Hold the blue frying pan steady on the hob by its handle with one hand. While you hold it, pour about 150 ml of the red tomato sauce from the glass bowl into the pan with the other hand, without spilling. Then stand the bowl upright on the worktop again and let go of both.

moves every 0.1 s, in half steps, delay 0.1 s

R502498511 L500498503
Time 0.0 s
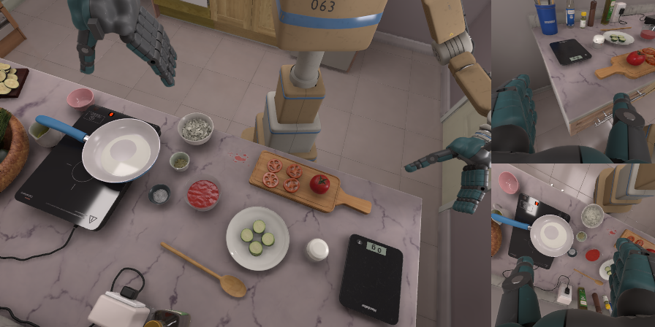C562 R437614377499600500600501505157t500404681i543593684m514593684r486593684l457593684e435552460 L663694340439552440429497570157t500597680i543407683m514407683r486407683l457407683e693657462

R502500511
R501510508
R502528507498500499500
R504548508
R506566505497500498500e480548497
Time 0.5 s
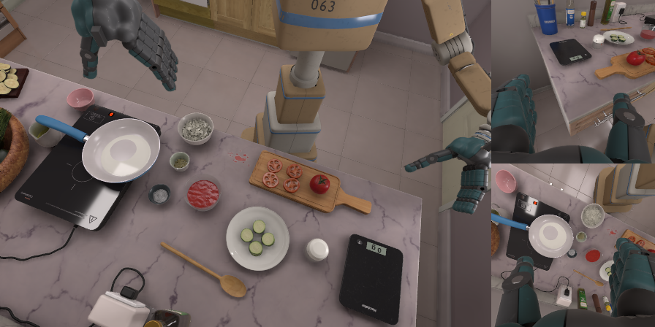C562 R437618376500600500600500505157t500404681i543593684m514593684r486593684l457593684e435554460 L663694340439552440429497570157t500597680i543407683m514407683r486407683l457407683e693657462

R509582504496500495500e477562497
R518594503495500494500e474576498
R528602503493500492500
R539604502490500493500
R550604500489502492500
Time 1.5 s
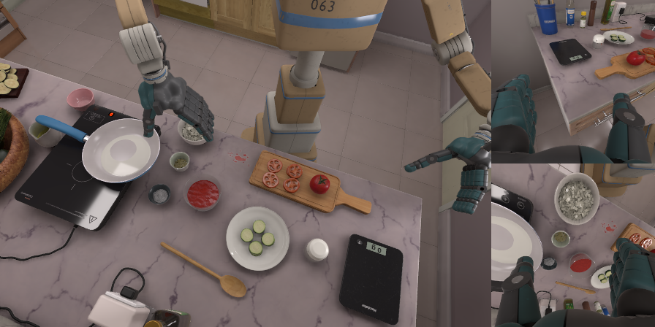C562 R456669372515598486599486505157t500404681i543593684m514593684r486593684l457593684e426599462 L663694340439552440429497570157t500597680i543407683m514407683r486407683l457407683e693657462

R558538499487502490500
R547528498489504492500
R536516499492502491500
R523506500495500494500
hold
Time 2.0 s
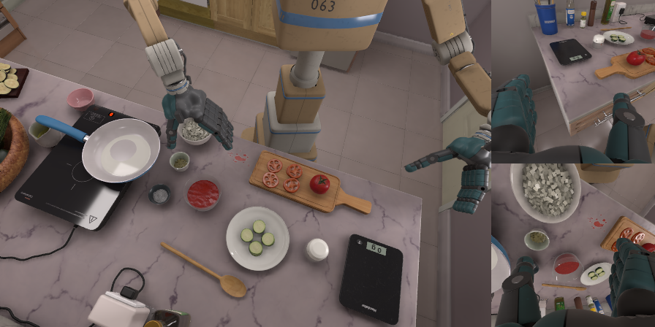C562 R471680370523594475597477505157t500404681i543593684m514593684r486593684l457593684e429616466 L664694340439552440429497570157t500597680i543407683m514407683r486407683l457407683e693657462

R500498503
hold
hold
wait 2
R501494506
R501492506
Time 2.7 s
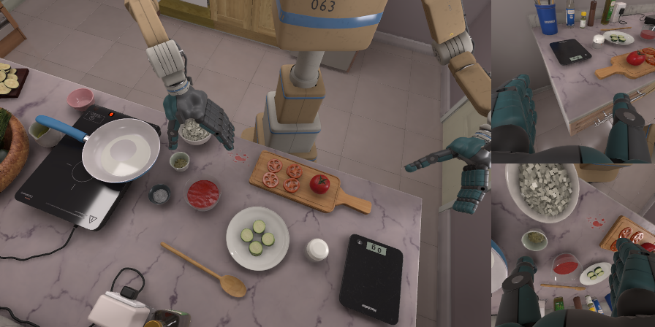C562 R472681370524594475597476505157t500404681i543593684m514593684r486593684l457593684e429617466 L664694340439552440429497570157t500597680i543407683m514407683r486407683l457407683e693657462

R501494506
hold
hold
hold
R500504503t500504500i500495500m500495500r500495500l500495500
R500516503
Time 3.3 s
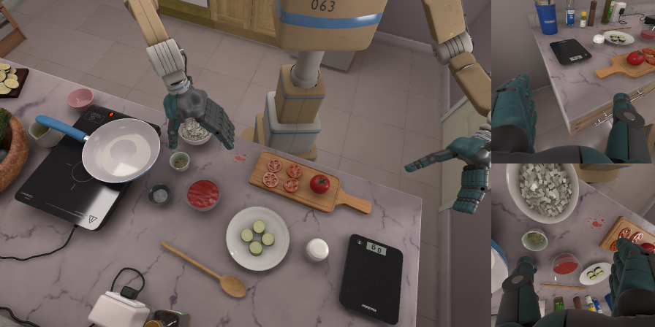C562 R472680371524594475597477505157t500404681i543593684m514593684r486593684l457593684e429616466 L664694340439552440429497570157t500597680i543407683m514407683r486407683l457407683e693657462

R500534503t500504500
R499550502t500504500i500496500m500496500r500496500l500496500
R499562502i500496500m500496500r500496500l500496500
R500566500t500503500
R503560502t500501500i500501500m500501500r500501500l500501500
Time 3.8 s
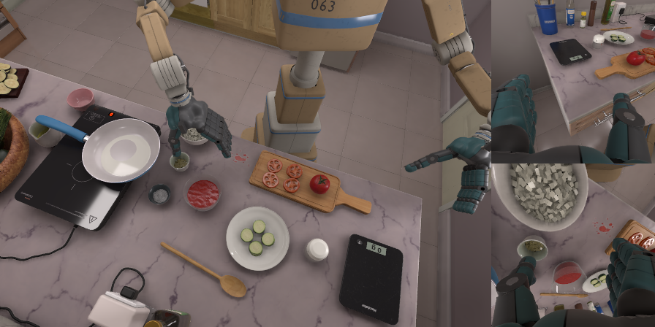C562 R472694370524594475597476505149t500410681i543585684m514585684r486585684l457585684e434630468 L664694340439552440429497570157t500597680i543407683m514407683r486407683l457407683e693657462

R503548502t500509503i500497501m500497501r500497501l500497501
R503532502t500501500i500501500m500501500r500501500l500501500
R503520502t500506502i500497501m500497501r500497501l500497501
R503508502t500511503i500495501m500495501r500495501l500495501
Rt500516504i500493502m500493502r500493502l500493502
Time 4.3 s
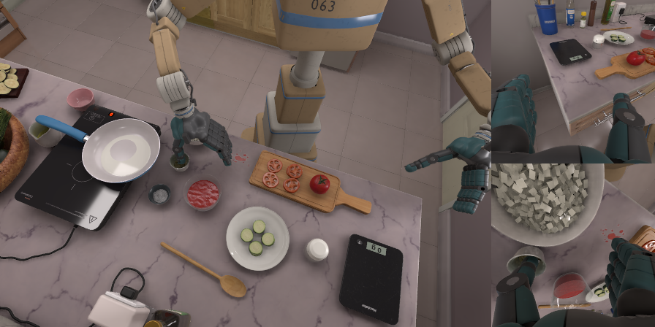C562 R472705370524594475597476505144t500414682i543584684m514584684r486584684l457584684e441643469 L664694340439552440429497570157t500597680i543407683m514407683r486407683l457407683e693657462

Rt500514503i500494501m500494501r500494501l500494501
Rt500492496i500504498m500504498r500504498l500504498
Rt500492497i500504498m500504498r500504498l500504498
Rt500487495i500506498m500506498r500506498l500506498
hold
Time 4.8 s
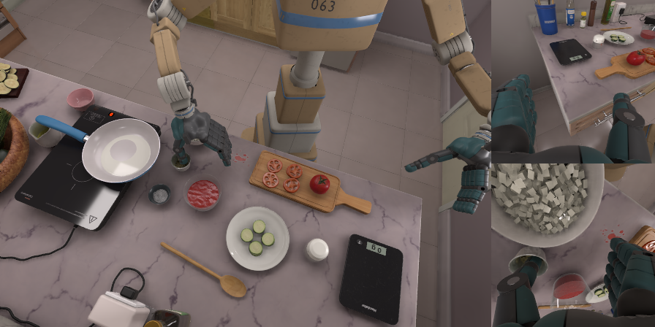C562 R472705370524594475597476505137t500419683i543582684m514582684r486582684l457582684e442643469 L664694340439552440429497570157t500597680i543407683m514407683r486407683l457407683e693657462

hold
R503496502
R509496502
R516498502
R523498503
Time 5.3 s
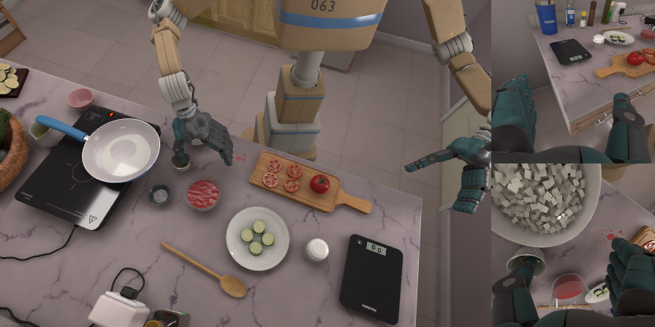C562 R474705370524594475597477505145t500413680i543584684m514584684r486584684l457584684e442644469 L664694340439552440429497570157t500597680i543407683m514407683r486407683l457407683e693657462

R532496501
R539494502
R544496501
R546496502
R547496501
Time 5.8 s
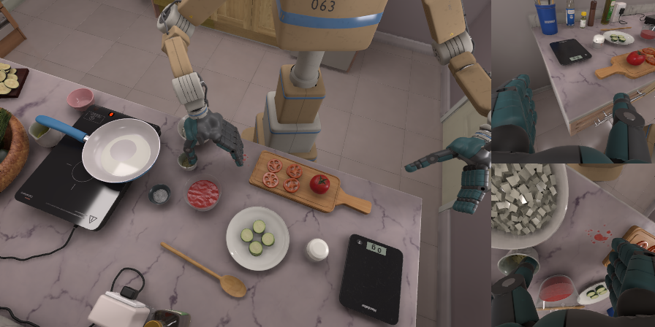C562 R483705370524594475597477505146t500413680i543584684m514584684r486584684l457584684e448651468 L664694340439552440429497570157t500597680i543407683m514407683r486407683l457407683e693657462

R549496502
R547496501
R546496502
R546498502
R546498502
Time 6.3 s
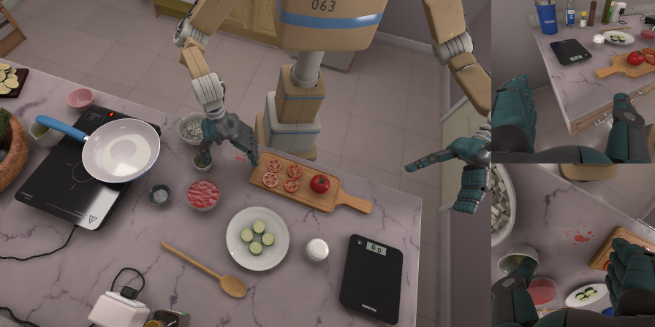C562 R495705370524594475597477505146t500413680i543584684m514584684r486584684l457584684e459661465 L664694340439552440429497570157t500597680i543407683m514407683r486407683l457407683e693657462

R542496501
R534496501
R522498501
R512498501
hold
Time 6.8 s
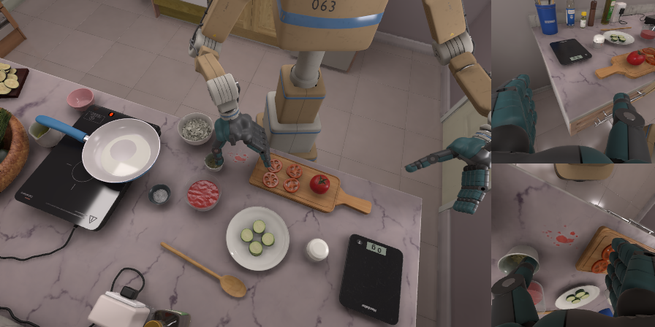C562 R506705370524594475597477505146t500413680i543584684m514584684r486584684l457584684e470669463 L664694340439552440429497570157t500597680i543407683m514407683r486407683l457407683e693657462

R500498503
hold
hold
hold
hold
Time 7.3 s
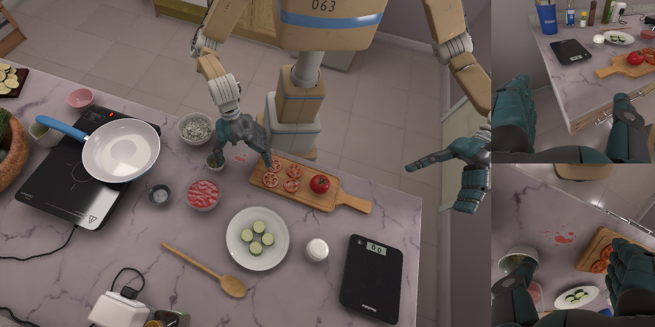C562 R506705370524594475597477505146t500413680i543584684m514584684r486584684l457584684e471669463 L664694340439552440429497570157t500597680i543407683m514407683r486407683l457407683e693657462

R497498500
hold
R497498500
hold
hold
R495490504
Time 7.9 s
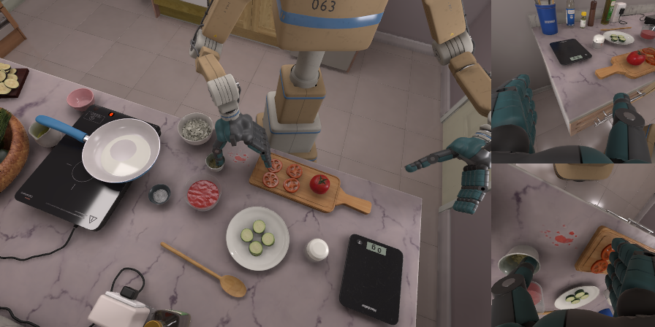C562 R506705369524594475597477505146t500413680i543584684m514584684r486584684l457584684e471669463 L664694340439552440429497570157t500597680i543407683m514407683r486407683l457407683e693657462

R490480503
R486466502
R484454501
R478442496497500500500
R470438487495500504500
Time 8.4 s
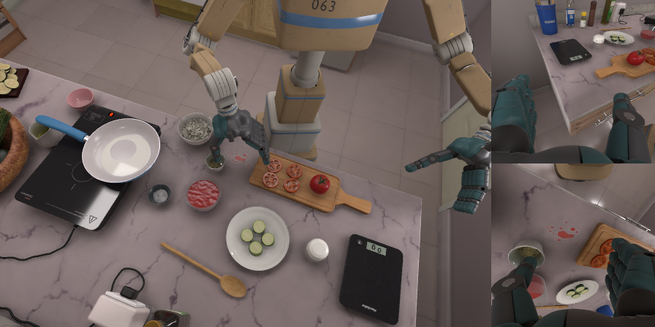C562 R504699369524594475597477505146t500413680i543584684m514584684r486584684l457584684e465665461 L664694340439552440429497570157t500597680i543407683m514407683r486407683l457407683e693657462

R455454466487498508500
R441476445480496510500
R432490434476494512500
R429490431475494513500
R431492432475496513500
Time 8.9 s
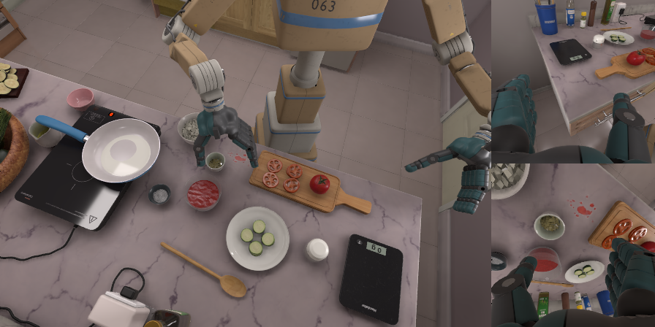C562 R491689358518591463598485510146t500413680i543584684m514584684r486584684l457584684e451653457 L664694340439552440429497570157t500597680i543407683m514407683r486407683l457407683e693657462

R435492436475496513500
R443494447479498512500
R454494458481498508500
R469496471487498508500
R482498484491500506500
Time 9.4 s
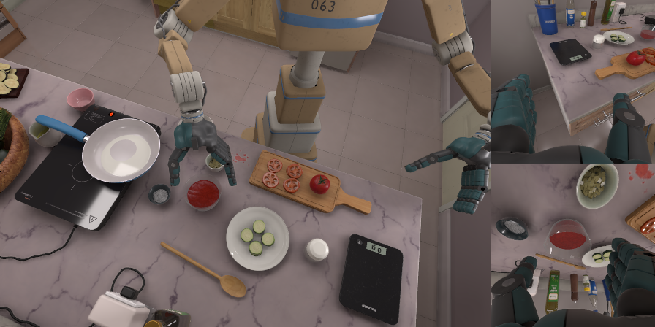C562 R474687341511584447599497516146t500413680i543584684m514584684r486584684l457584684e447648456 L664694340439552440429497570157t500597680i543407683m514407683r486407683l457407683e693657462

R494496495
R499498502
hold
R500498503
hold
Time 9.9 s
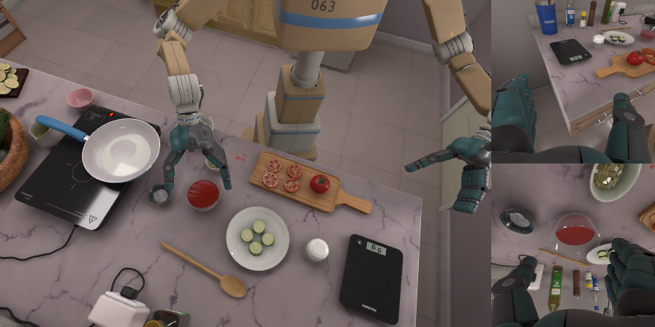C562 R472687339509582443599500516146t500413680i543584684m514584684r486584684l457584684e447648456 L664694340439552440429497570157t500597680i543407683m514407683r486407683l457407683e693657462

hold
R500496503
R502496504
hold
R500496503
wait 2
R502504501
R502512501
R503526502
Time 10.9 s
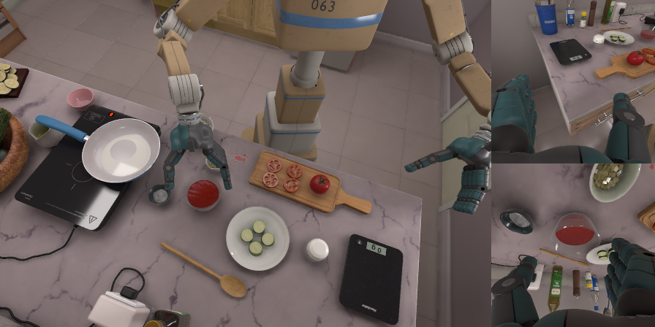C562 R472688339509582443599500516146t500413680i543584684m514584684r486584684l457584684e448649456 L664694340439552440429497570157t500597680i543407683m514407683r486407683l457407683e693657462

R502538504
R504544505
R503542502
R502538504
R500530503
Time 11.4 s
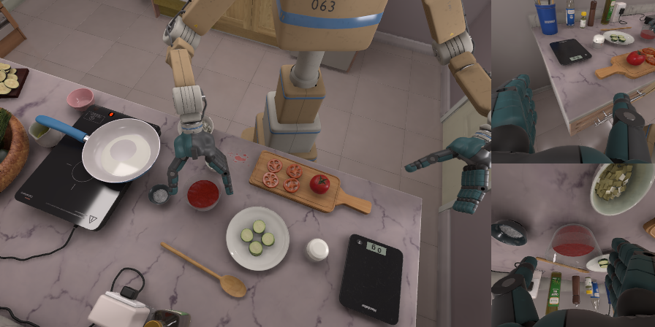C562 R473698339509582444599500516146t500413680i543584684m514584684r486584684l457584684e454655458 L664694340439552440429497570157t500597680i543407683m514407683r486407683l457407683e693657462

R500522503
R500512503
R500506503
hold
hold
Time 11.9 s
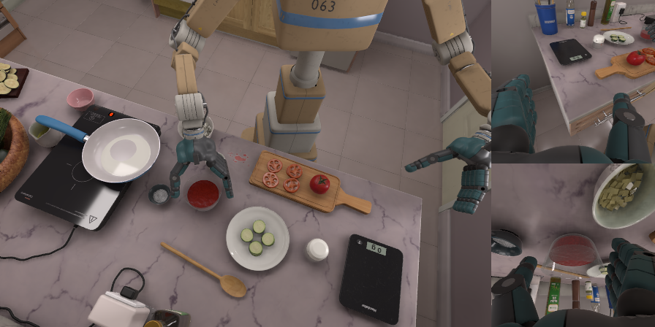C562 R473705339509582443599500516146t500413680i543584684m514584684r486584684l457584684e457658459 L664694340439552440429497570157t500597680i543407683m514407683r486407683l457407683e693657462

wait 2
Rt500503500i500497500m500497500r500497500l500497500
Rt500509500i500492500m500492500r500492500l500492500
Rt500512500i500488500m500488500r500488500l500488500
Rt500512500i500489500m500489500r500489500l500489500
Rt500512500i500489500m500489500r500489500l500489500
Rt500512500i500488500m500488500r500488500l500488500
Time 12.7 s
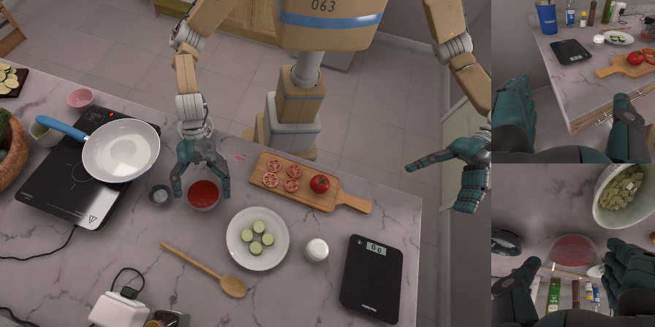C562 R473705339509582443599500516129t500421680i543575684m514575684r486575684l457575684e457658459 L664694340439552440429497570157t500597680i543407683m514407683r486407683l457407683e693657462

Rt500512500i500488500m500488500r500488500l500488500
Rt500503501i500499500m500499500r500499500l500499500
Rt500513502i500498501m500498501r500498501l500498501
Rt500524501i500494501m500494501r500494501l500494501
Rt500528501i500491501m500491501r500491501l500491501
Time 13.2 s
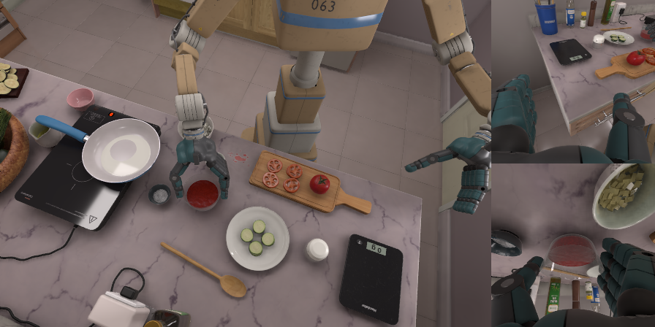C562 R473705339509582444599500516113t500428680i543567684m514567684r486567684l457567684e457659459 L664694340439552440429497570157t500597680i543407683m514407683r486407683l457407683e693657462

Rt500526499i500489500m500489500r500488500l500489500
Ri500488500m500488500r500487500l500488500
hold
hold
hold
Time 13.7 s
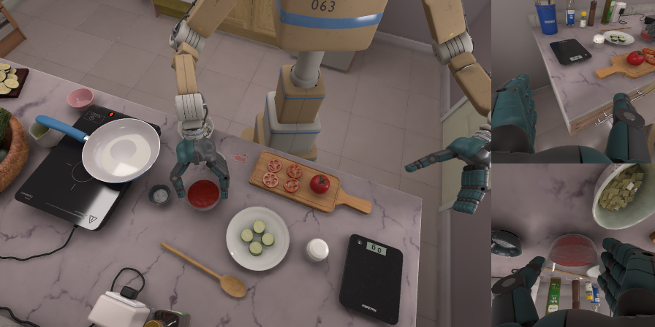C562 R473705339509582444599500516109t500432680i543567684m514567684r486567684l457567684e457658459 L664694340439552440429497570157t500597680i543407683m514407683r486407683l457407683e693657462

hold
hold
R500494503
R500492503
hold
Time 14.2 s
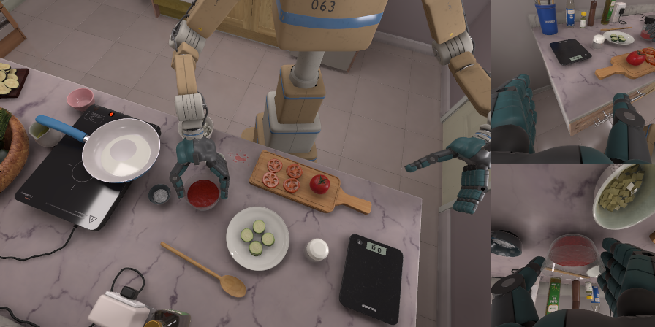C562 R473705339509582444599500516109t500432680i543566684m514566684r486566684l457566684e457658459 L664694340439552440429497570157t500597680i543407683m514407683r486407683l457407683e693657462

hold
hold
R500488500
R500482497
R500474490500496500500
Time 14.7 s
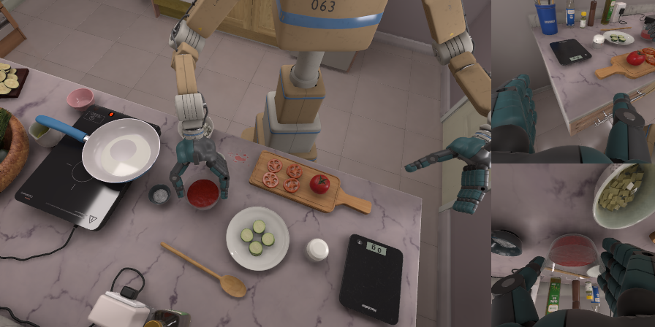C562 R473704339509582444599500516108t500432680i543566684m514566684r486566684l457566684e457658459 L664694340439552440429497570157t500597680i543407683m514407683r486407683l457407683e693657462

R500468483500494500500
R498474466498488499500
R496484452498484499500
R495492444500480500500
R496494442499478502500
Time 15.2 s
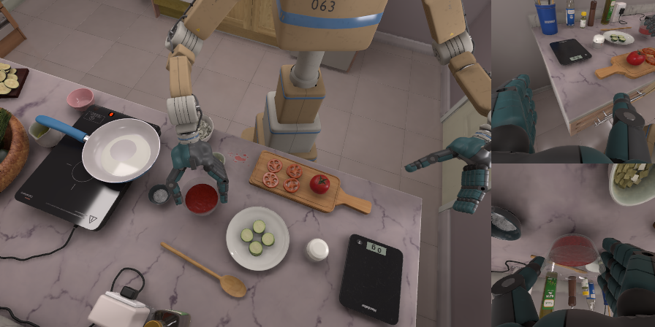C562 R473700332513582444597500523108t500432680i543566684m514566684r486566684l457566684e456655450 L664694340439552440429497570157t500597680i543407683m514407683r486407683l457407683e693657462

R497494445499478502500
R497492448499480502500
R497496458497484500500
R499504469498490499500
R500510483500494500500
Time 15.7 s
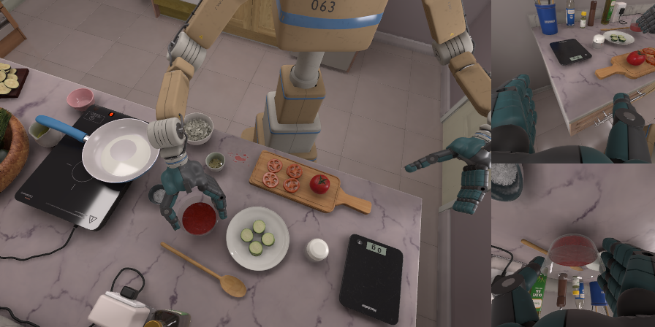C562 R472700315525582448590500543108t500432680i543566684m514566684r486566684l457566684e460651433 L664694340439552440429497570157t500597680i543407683m514407683r486407683l457407683e693657463

R500512490
R500512497
R500508500
hold
hold
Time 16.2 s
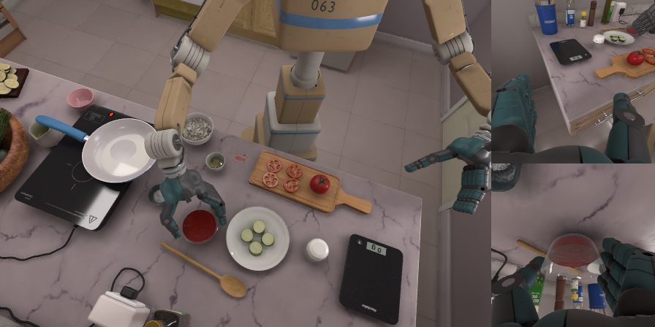C562 R471705312527582449589499546108t500432680i543566684m514566684r486566684l457566684e463651429 L664694340439552440429497570157t500597680i543407683m514407683r486407683l457407683e693657463

hold
hold
R500496503t500512500i500494500m500495500r500494500l500495500
Rt500501500i500499500m500499500r500499500l500499500
Rt500499500i500501500m500501500r500501500l500501500
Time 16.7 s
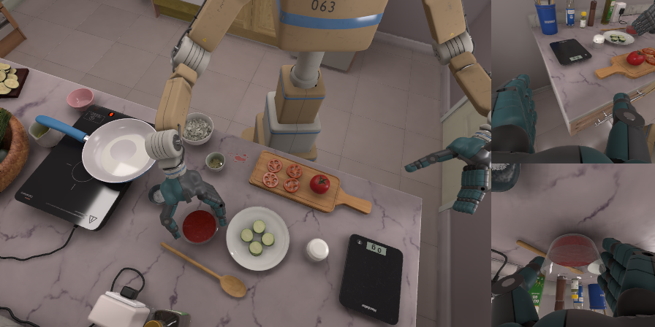C562 R471705312526582449589500546109t500432680i543566684m514566684r486567684l457566684e463651429 L664694340439552440429497570157t500597680i543407683m514407683r486407683l457407683e693657463

R500494503t500499500i500502500m500502500r500502500l500502500
Rt500499500i500502500m500502500r500502500l500502500
Rt500498500i500503500m500503500r500503500l500503500
Rt500491500i500508500m500508500r500509500l500508500
Rt500486500i500510500m500509500r500511500l500509500
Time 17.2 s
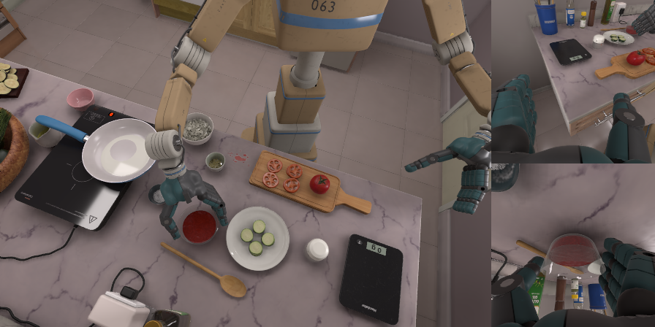C562 R471705311526582449589500546115t500429680i543569683m514569683r486569683l457569683e463651428 L664694340439552440429497570157t500597680i543407683m514407683r486407683l457407683e693657463

Rt500488500i500507500
Rt500494500r500504500
Rr500501500
hold
hold
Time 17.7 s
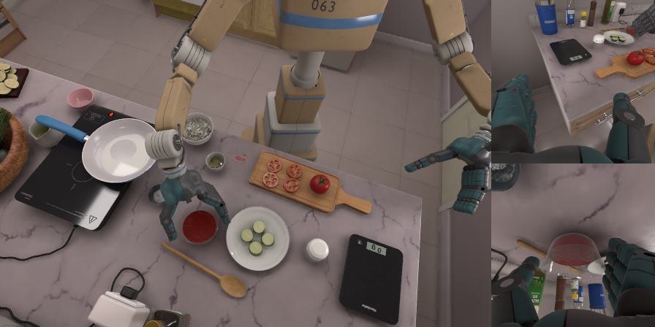C562 R471704311526582449589500546135t500418680i543578684m514578684r486578684l457578684e463651428 L664694340439552440429497570157t500597680i543407683m514407683r486407683l457407683e693657462

hold
hold
hold
R500498503
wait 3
R500488503
R500478503
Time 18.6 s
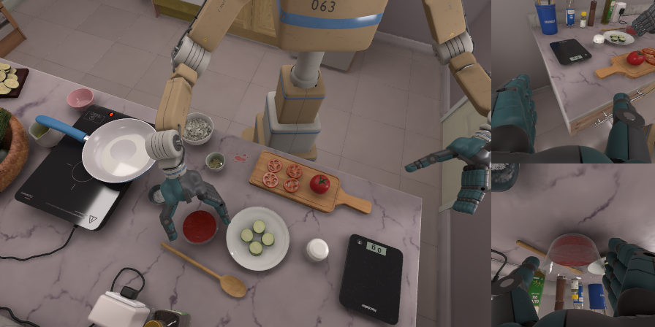C562 R472705312526582449589500546135t500418680i543578684m514578684r486578684l457578684e463651428 L664694340439552440429497570157t500597680i543407683m514407683r486407683l457407683e693657462

R499462504
R496450505502498501500
R485446514506498505500
R472452521511496508500
R456470535520494513500
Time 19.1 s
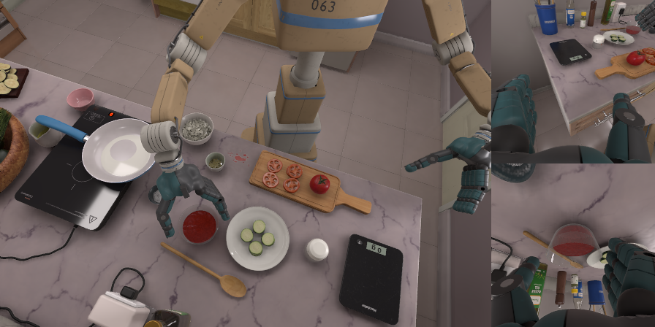C562 R470695313525583451589500546135t500418680i543578684m514578684r486578684l457578684e460648428 L664694340439552440429497570157t500597680i543407683m514407683r486407683l457407683e693657463

R446488542526492515500
R441496545528492516500
R442498547527492518500
R441498548528490519500
R442498547528490519500
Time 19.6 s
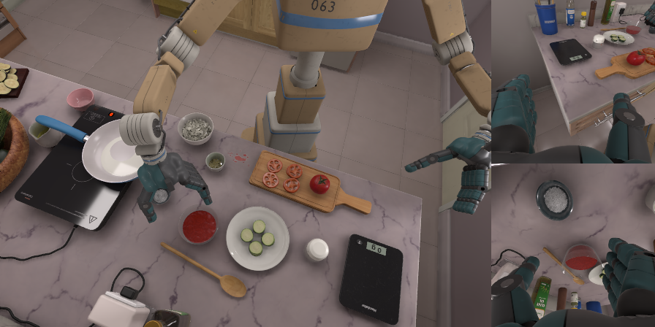C562 R456692324515595472585501552135t500418680i543578684m514578684r486578684l457578684e456640424 L664694340439552440429497570157t500597680i543407683m514407683r486407683l457407683e693657462

R443498545527492518500
R447498543527494518500
R455498536522494514500
R465498529517496510500
R477498520511498508500
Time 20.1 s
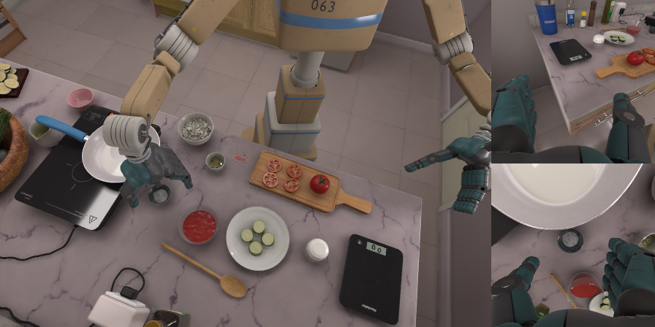C562 R441692335502600496581500559135t500418680i543578684m514578684r486578684l457578684e456635419 L664694340439552440429497570157t500597680i543407683m514407683r486407683l457407683e693657463

R489496514508498506500
R496496509
hold
hold
hold
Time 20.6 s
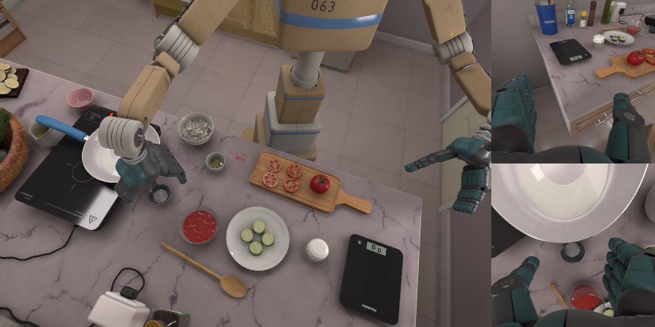C562 R437692338498600503580499560135t500418680i543578684m514578684r486578684l457578684e457634417 L664694340439552440429497570157t500597680i543407683m514407683r486407683l457407683e693657463

hold
R502506504t500504501i500497500m500497500r500497500l500497500
R500516503t500510501i500492500m500492500r500492500l500492500
R500532503t500513500i500488500m500488500r500488500l500488500
R502542501t500512500i500488500m500488500r500488500l500488500
R502546501t500511500i500488500m500488500r500488500l500488500
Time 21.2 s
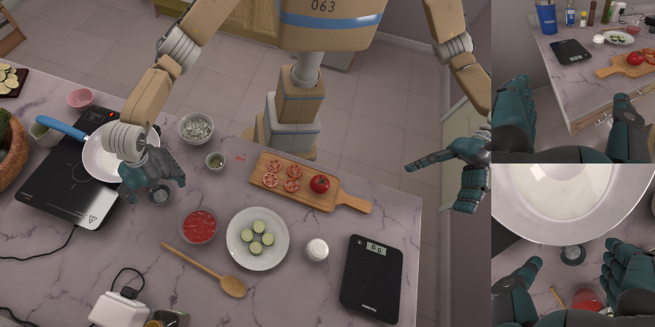C562 R437696338498600503580499560122t500424681i543572684m514572684r486572684l457572684e458636417 L664694340439552440429497570157t500597680i543407683m514407683r486407683l457407683e693657463

R502544501t500512500i500488500m500488500r500488500l500488500
R502536504499500502500t500512500i500490500m500490500r500490500l500490500
R502528504t500510500i500495500m500495500r500495500l500495500
R500520503t500505500i500497500m500497500r500497500l500497500
R502514504t500502500i500499500m500499500r500499500l500499500
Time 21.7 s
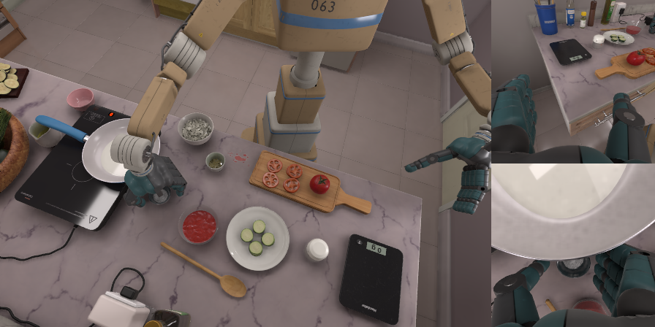C562 R437709338498600503580500560091t500440680i543556684m514556684r486556684l457556684e462639416 L664694340439552440429497570157t500597680i543407683m514407683r486407683l457407683e693657463

R503506502t500507500i500496500m500496500r500496500l500496500
Rt500502500i500499500m500499500r500499500l500499500
Rt500508500i500497500m500497500r500497500l500497500
Rt500499500i500501500m500501500r500501500l500501500
Rt500499500
Ri500501500m500501500r500501500l500501500
Rt500506500i500494500m500494500r500494500l500494500
Rt500512500i500488500m500488500r500488500l500488500
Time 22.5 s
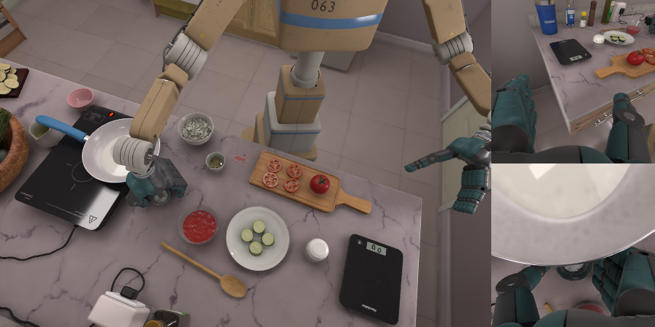C562 R437711337498600503580500560085t500444680i543554684m514554684r486554684l457554684e462639416 L664694340439552440429497570157t500597680i543407683m514407683r486407683l457407683e693657463

Ri500488500m500488500r500488500l500488500
Rt500501500i500499500m500499500r500499500l500499500
Rt500505500i500499500m500499500r500499500l500499500
Rt500504500i500496500m500496500r500496500l500496500
Rt500503500i500498500m500498500r500498500l500498500
